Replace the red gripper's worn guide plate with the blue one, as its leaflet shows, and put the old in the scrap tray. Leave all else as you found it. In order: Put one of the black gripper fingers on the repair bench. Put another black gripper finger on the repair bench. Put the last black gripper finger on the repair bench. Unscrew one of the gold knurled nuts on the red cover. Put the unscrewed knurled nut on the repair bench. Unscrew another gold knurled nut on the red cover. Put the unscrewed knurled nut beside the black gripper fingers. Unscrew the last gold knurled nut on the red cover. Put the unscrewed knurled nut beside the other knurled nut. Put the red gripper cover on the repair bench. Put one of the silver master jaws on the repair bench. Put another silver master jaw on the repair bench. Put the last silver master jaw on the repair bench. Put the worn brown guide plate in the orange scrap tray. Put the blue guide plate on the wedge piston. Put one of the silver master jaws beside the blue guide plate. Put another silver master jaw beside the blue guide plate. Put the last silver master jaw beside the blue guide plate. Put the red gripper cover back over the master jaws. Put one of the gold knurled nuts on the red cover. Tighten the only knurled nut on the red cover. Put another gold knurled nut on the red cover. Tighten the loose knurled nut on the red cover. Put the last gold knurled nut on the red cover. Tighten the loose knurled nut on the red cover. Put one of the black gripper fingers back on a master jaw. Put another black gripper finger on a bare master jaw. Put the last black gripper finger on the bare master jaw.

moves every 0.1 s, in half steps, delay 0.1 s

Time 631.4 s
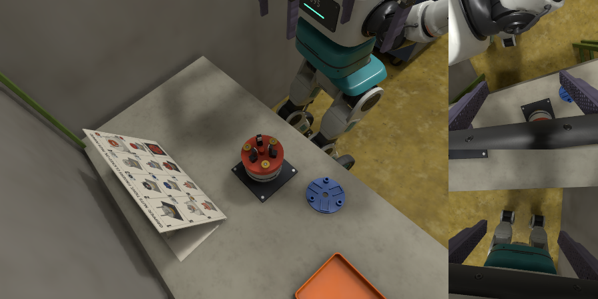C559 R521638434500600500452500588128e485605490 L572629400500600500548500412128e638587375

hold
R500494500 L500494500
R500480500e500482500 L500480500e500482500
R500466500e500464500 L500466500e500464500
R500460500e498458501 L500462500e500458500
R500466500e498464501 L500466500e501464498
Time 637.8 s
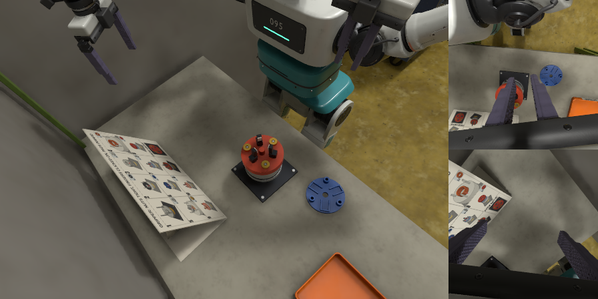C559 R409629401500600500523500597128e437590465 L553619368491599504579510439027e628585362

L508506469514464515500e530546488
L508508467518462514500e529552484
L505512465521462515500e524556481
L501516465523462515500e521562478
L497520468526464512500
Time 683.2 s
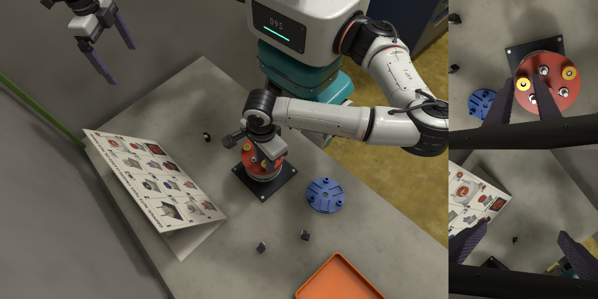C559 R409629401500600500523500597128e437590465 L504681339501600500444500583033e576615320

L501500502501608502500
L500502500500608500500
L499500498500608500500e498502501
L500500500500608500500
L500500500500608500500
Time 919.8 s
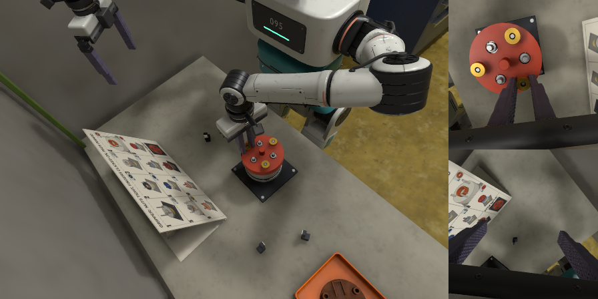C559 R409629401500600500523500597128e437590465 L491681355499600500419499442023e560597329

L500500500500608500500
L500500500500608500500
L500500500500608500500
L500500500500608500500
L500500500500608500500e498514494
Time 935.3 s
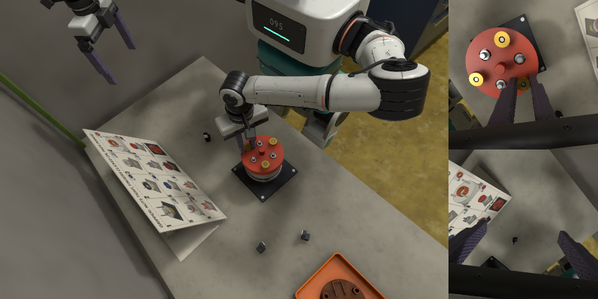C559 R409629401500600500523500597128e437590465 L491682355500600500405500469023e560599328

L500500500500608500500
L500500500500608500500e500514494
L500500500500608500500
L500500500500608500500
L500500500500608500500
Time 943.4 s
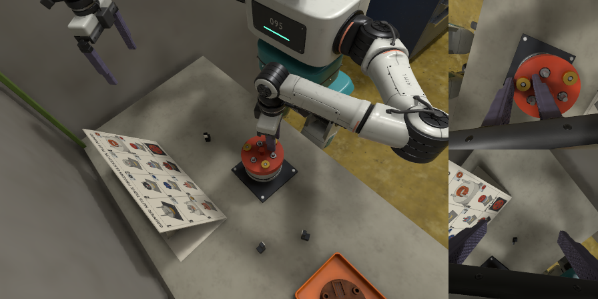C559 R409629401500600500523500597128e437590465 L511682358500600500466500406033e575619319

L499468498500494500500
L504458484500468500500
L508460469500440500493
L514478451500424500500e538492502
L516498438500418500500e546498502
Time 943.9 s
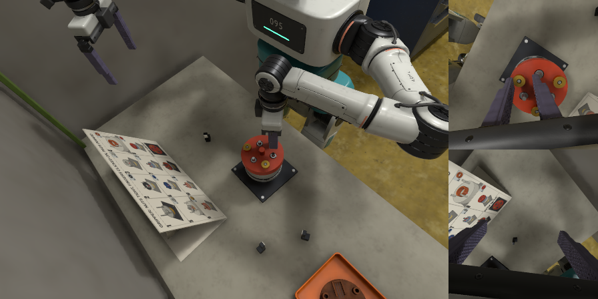C559 R408629402500600500523500597128e437590465 L512674354500600500489500401033e578616320

L519510433500414500500
L519518433500414500500
L517524433499414498500
L516526436499414498500
L516528436498414501500
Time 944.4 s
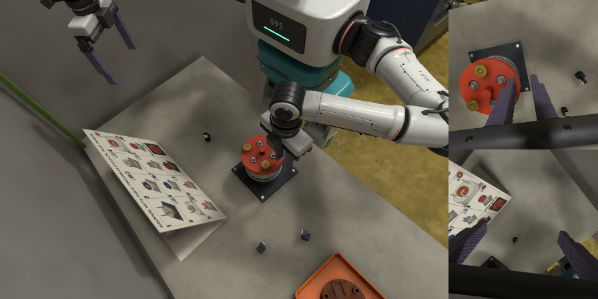C559 R409629401500600500523500597128e437590465 L517677336500600501566500425026e590619320

L516530436498414501500e526510503
L516530438500414500500e524508504
L516530438500414500500e519510503
L516534438498414501500
L517534440498416501500
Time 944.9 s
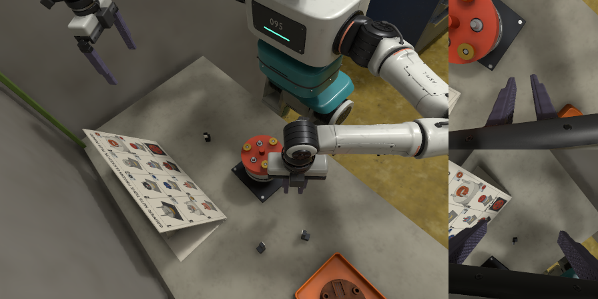C559 R409629401500600500523500597128e437590465 L522685319500600501600500498026e597623321

L517534440500416500500
L515536440500414500500
L515538440498414501500
L516538444498418501500e500502500
L511532458498432501500e500500500
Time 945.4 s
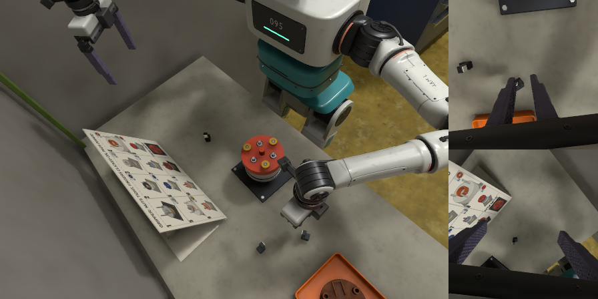C559 R409629401500600500523500597128e437590465 L527695302500600501569500573026e599627321

L507524471498450501500
L504514484500474500500
hold
hold
hold
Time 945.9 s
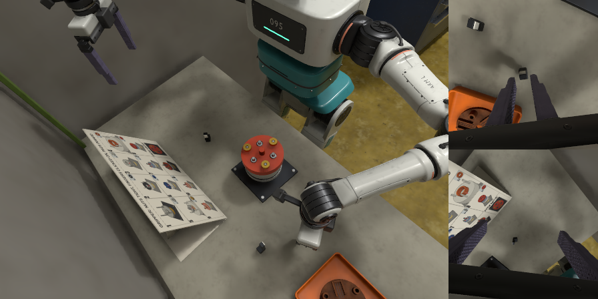C559 R409629401500600500523500597128e437590465 L529701295500600501536500593026e599627321

L500516500
L501536502
L501550502
L500554500
L500542500
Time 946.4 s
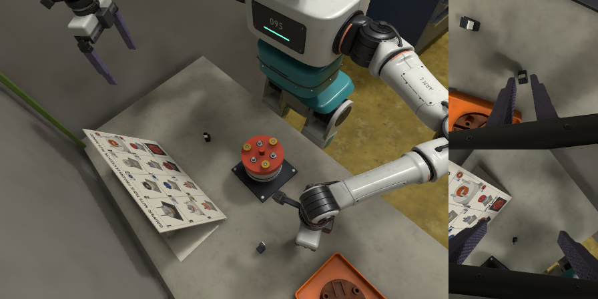C559 R409629401500600500523500597128e437590465 L529708295500600500536500593026e598629321

L500528500
L500514500
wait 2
L501500502500500500473
hold
L500500500
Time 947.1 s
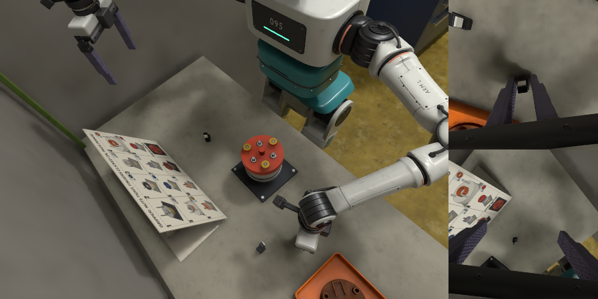C559 R409629401500600500523500597128e437590465 L529715295500600500536500593026e598631320

hold
hold
hold
hold
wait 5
L498484501
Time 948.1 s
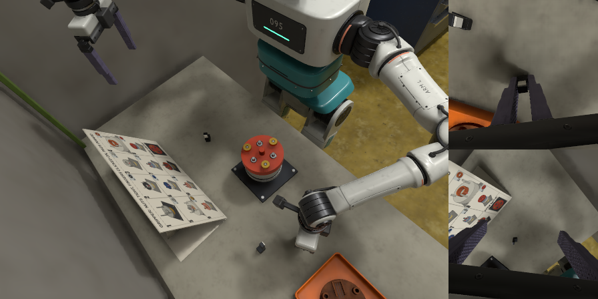C559 R409629401500600500523500597128e437590465 L529715295500600500536500593018e598631320

L497466505
L492450523
L487440543
L481432561
L476430571
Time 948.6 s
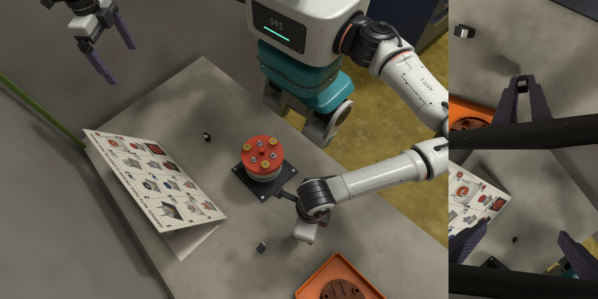C559 R409629401500600500523500597128e437590465 L527704300499600500536500593018e599629321

L473434578e483472498
L474436580
L472438582
L473440584
L471444586
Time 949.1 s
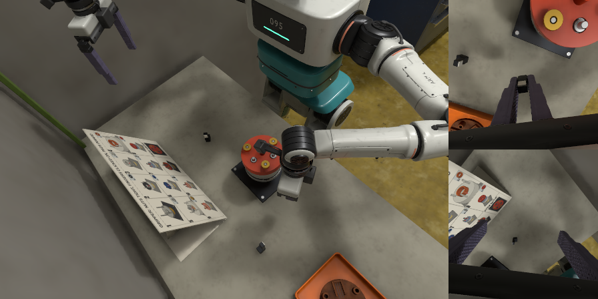C559 R409629401500600500523500597128e437590465 L520688319500600500536501593018e595622320

L470448587500498500500
L470460583e451464503
L475476575502500499500e455470504
L484498550e469486502
L492516525
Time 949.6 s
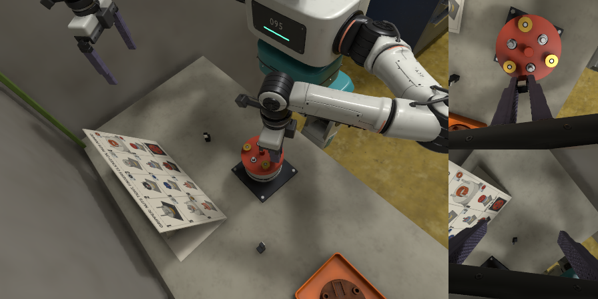C559 R408629402500600500523500597128e437590465 L511674344500600499535501594018e582613321

L496516509
hold
hold
L500498500
hold
L502502499
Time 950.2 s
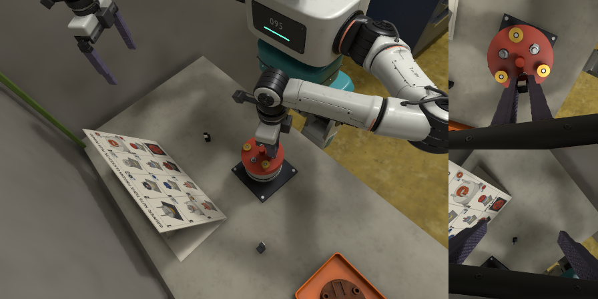C559 R409629401500600500523500597128e437590465 L510676347500600500535500594018e580614320

L502508499
L500510500
L500510500
L500510500
L500510500
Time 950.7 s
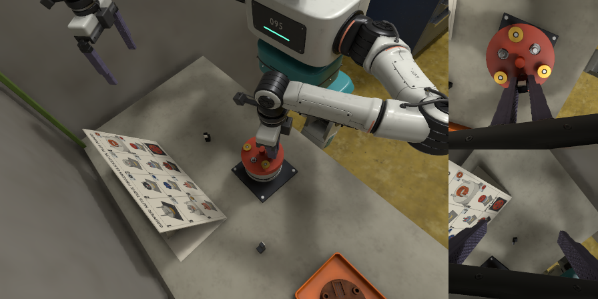C559 R409629401500600500523500597128e437590465 L510678347500600500535500594018e580614320

L500510500
L500510500
L500510500
L500508500
L502502499
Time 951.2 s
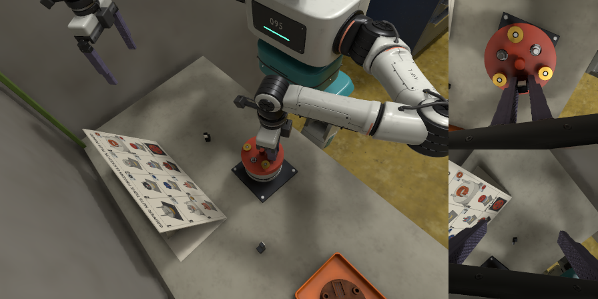C559 R409629402500600500523500597128e437590465 L510681347500600500535500594018e580616320

L502498499
hold
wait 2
L500498500500500500515
L500498500499500498509
hold
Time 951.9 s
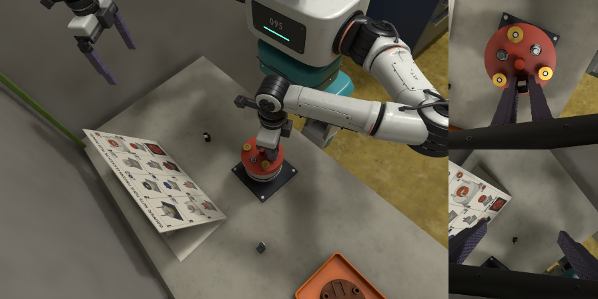C559 R408629401500600500523500597128e437590465 L510681347499600500535500594018e581616320

hold
L502498499
hold
L500492500
L500476500
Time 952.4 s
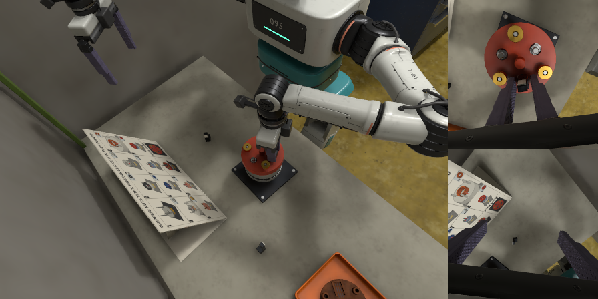C559 R409629401500600500523500597128e437590465 L511681347500600500535500594027e580615320

L500458500
L500442500
L498440492500496500500
L495454481500488500500
L490478461500480500500e503490503
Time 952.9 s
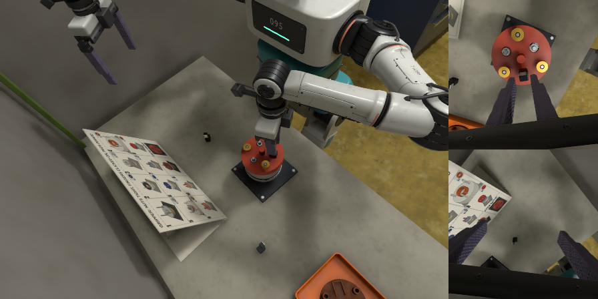C559 R409629402500600500523500597128e437590465 L510668347500600500534500594027e580611321

L484502440500472500500e504498501
L480520427500468500500
L481530422500466500500
L482536424498466501500
L482538426498466501500
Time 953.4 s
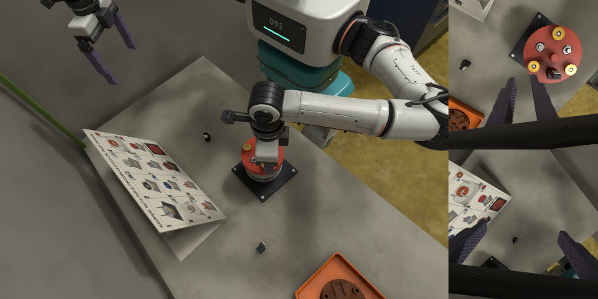C559 R409629401500600500523500597128e437590465 L506669330500600501508499600027e580612321

L480540427498466501500
L480542427498466501500
L481546429498466501500
L481546430498466501500
L482546432498466501500
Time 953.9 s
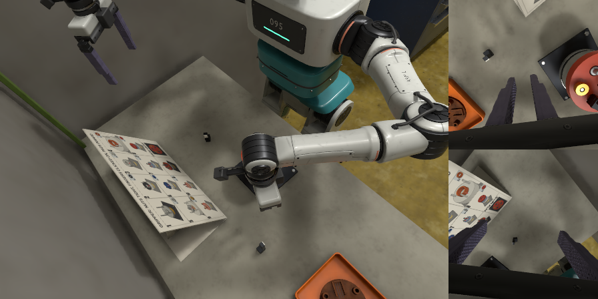C559 R409629401500600500523500597128e437590465 L501681310500600501475500597027e576617320

L484550432498466501500
L482552434499466502500
L484554440499468502500
L487550452498472501500
L490540470498480501500
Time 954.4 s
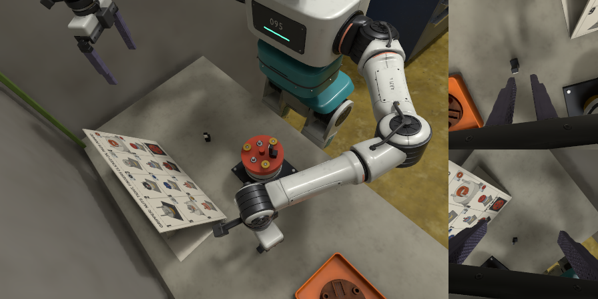C559 R409629401500600500523500597128e437590465 L498693293500600501448499585027e567624319

L494526485498488501500e490504503
hold
hold
hold
hold
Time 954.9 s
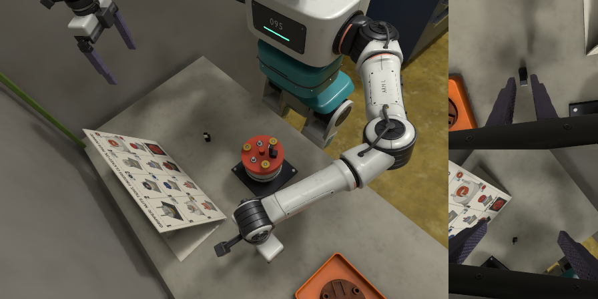C559 R409629401500600500523500597128e437590465 L496701287500600500437500578027e563626320

L500518500
L500536500
L500550500
L500554500
L500544500
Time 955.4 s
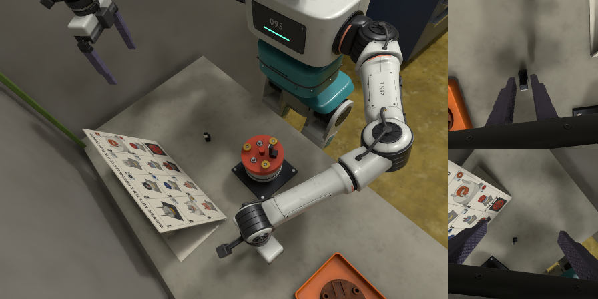C559 R409629401500600500523500597128e437590465 L496706287500600500437500578027e563629319

L499528498
L500514500
hold
hold
L500500500500500500473
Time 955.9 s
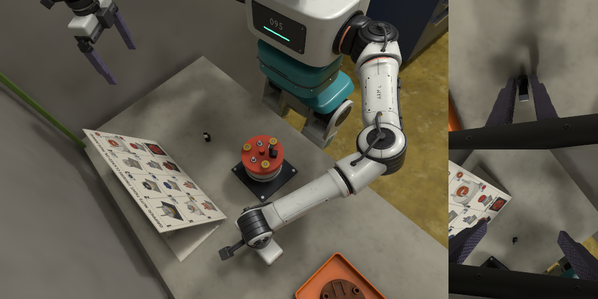C559 R409629401500600500523500597128e437590465 L496715287500600500437500578027e562632319

hold
hold
hold
hold
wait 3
L500484500
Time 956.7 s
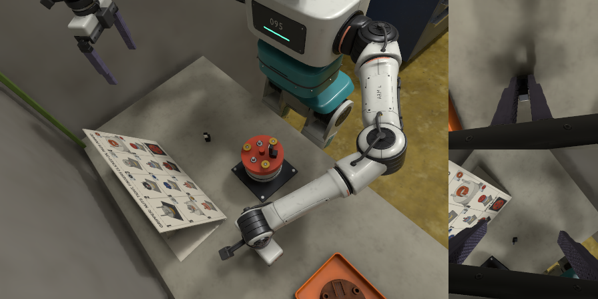C559 R409629401500600500523500597128e437590465 L496715287500600500437500578018e562632319

L500466506
L499448525
L501438549
L502432568
L502432578
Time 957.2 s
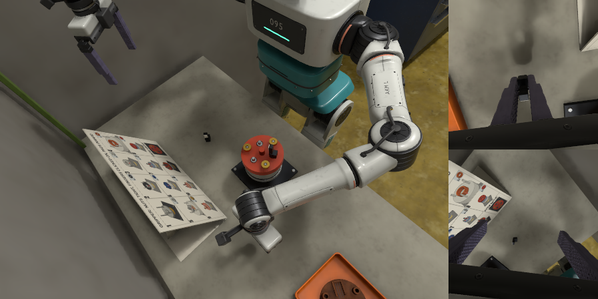C559 R409629401500600500523500597128e437590465 L496702295500600499437500578018e566627319

L502434584
L501436589
L500438591e506464507
L500440591e500462508
L501444595
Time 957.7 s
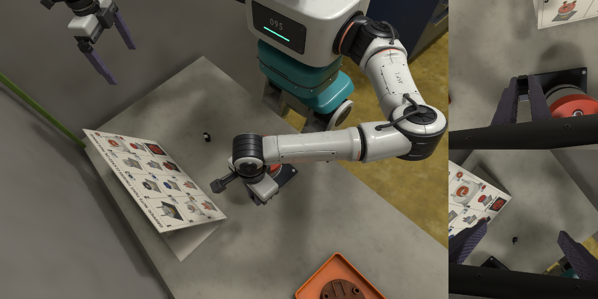C559 R409629401500600500523500597128e437591465 L496686316499600499437500578018e571617320

L501448595
L502460591
L500474583502498499500
L499496558
L500516531
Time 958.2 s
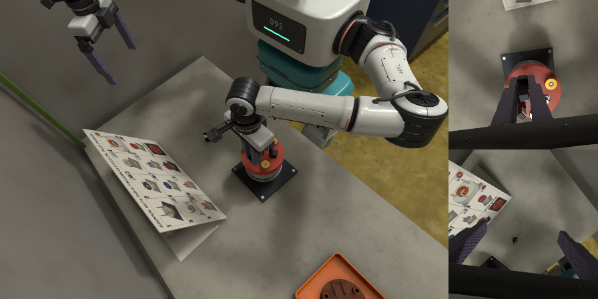C559 R409629402500600500523500597128e437590465 L496674342500600499437500577018e568610322

L501516512
hold
hold
hold
L500502500
L500506500
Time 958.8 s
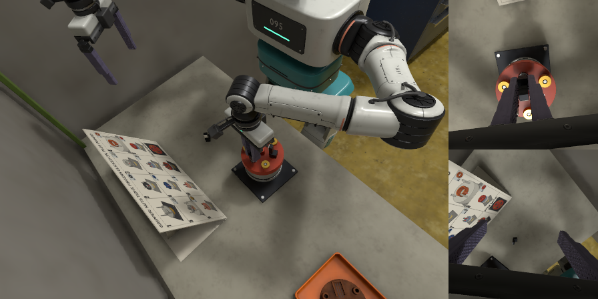C559 R409629401500600500523500597128e437590465 L496676345500600500436500577018e567610322

L500508500
L500510500
L500510500
L500510500
L500510500
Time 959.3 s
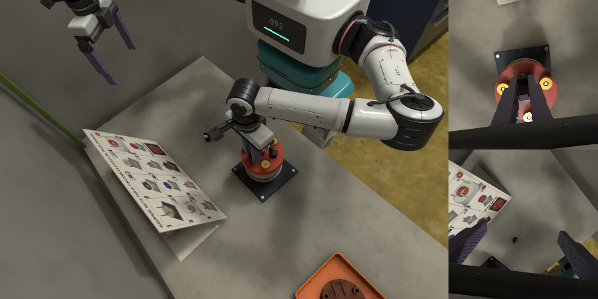C559 R409629401500600500523500597128e437590465 L496679345500600500436500577018e567611322

L500510500
L500510500
L500510500
hold
L500500500
L500498500
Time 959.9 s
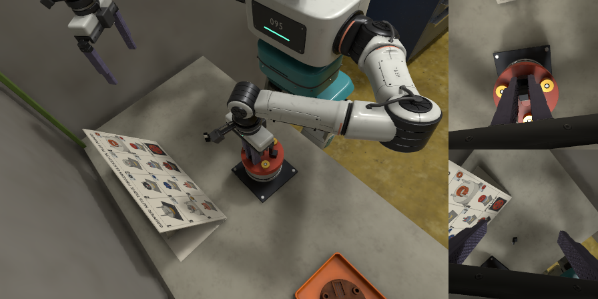C559 R409629402500600500523500597128e437590465 L496681345500600500436500577018e567612321

hold
hold
L500498500500500500514
L500498500500500500509
hold
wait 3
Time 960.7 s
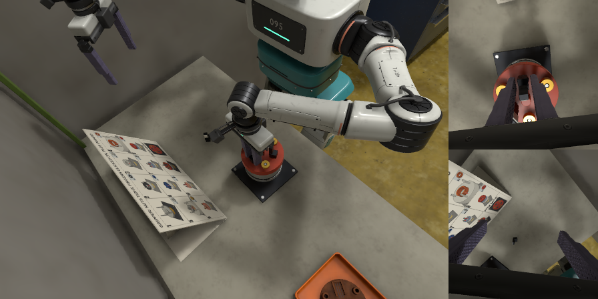C559 R409629401500600500523500597128e437590465 L496681345500600500436500577027e567612321

L500492500
L500476500
L500458500
L500442500e501470510
L495440505500498500500
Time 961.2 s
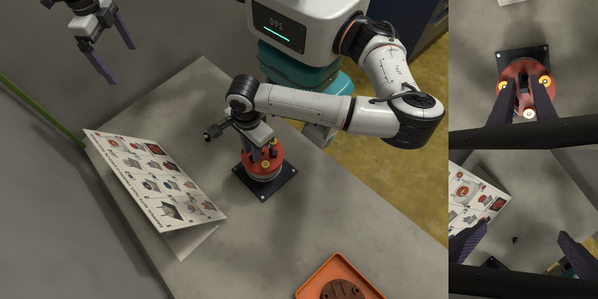C559 R409629401500600500523500597128e437590465 L496674345500600500436500577027e567610322

L485454514500490500500
L469480529500482500500
L453506548499474498500
L439526560499468498500
L437536565500468500500
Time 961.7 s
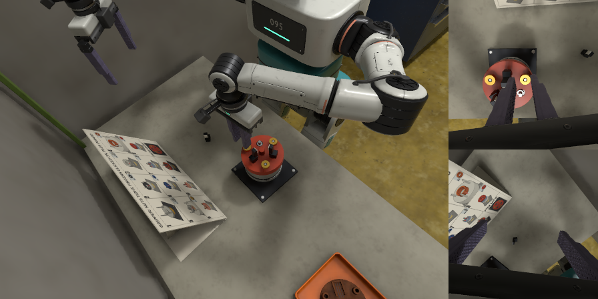C559 R409629401500600500523500597128e437590465 L487667353500600500425500566027e559604326

L436542563501466502500
L438546562501466502500
L440550562501466502500
L439552560501466502500
L439554558499466502500e432512547
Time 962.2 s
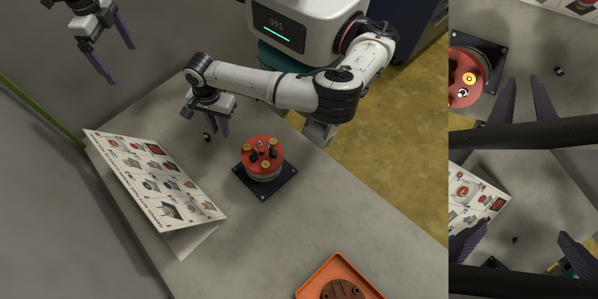C559 R409629401500600500523500597128e437590465 L470680370501600500407500538027e538606335

L443558557499466502500
L446558554501466502500
L449560549501468502500
L460554538501474502500
L476542525501482502500
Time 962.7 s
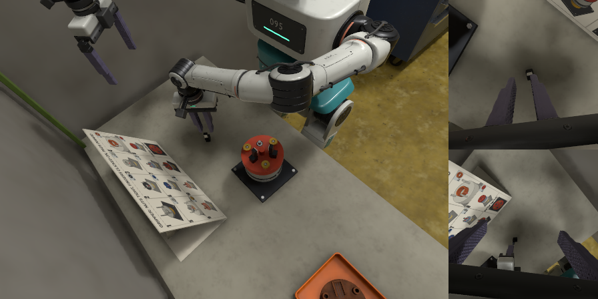C559 R408629401500600500523500597128e437590465 L454696385501600500400501507027e520612348

L489526511501490502500
L497510503501496502500
hold
hold
hold
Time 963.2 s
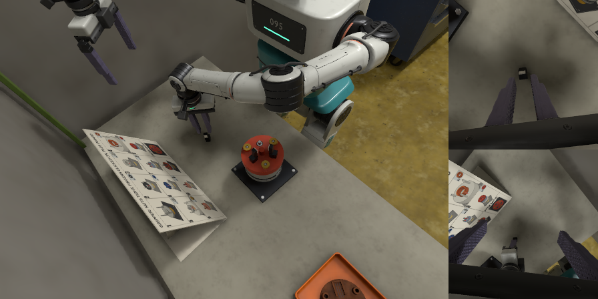C559 R409629401500600500523500597128e437590465 L452701387500600500400500500027e516616352

L499516498
L499536498
L500550500
L502554499
L500544500
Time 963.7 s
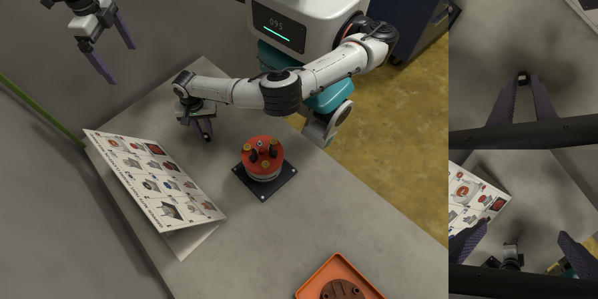C559 R409629401500600500523500597128e437590465 L452709387500600500400500500027e515619352

L501528502
L501512502
L500504500
hold
L500500500500500500473
hold
